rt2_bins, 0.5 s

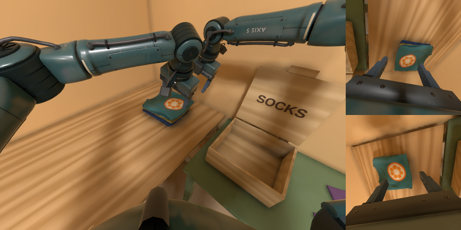R 601 -150 201, 29 14 -95, -65 -70 -31, 84. L 501 -57 202, 39 5 -92, 65 70 31, 81. Base. Head -6 41. Camera 113 -8 462, 75 -7 -66, -10 -100 0

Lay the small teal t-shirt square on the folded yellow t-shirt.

0 129 135 141 122 137 129 0 130 135 141 123 136 128 0 128 128 128 128 128
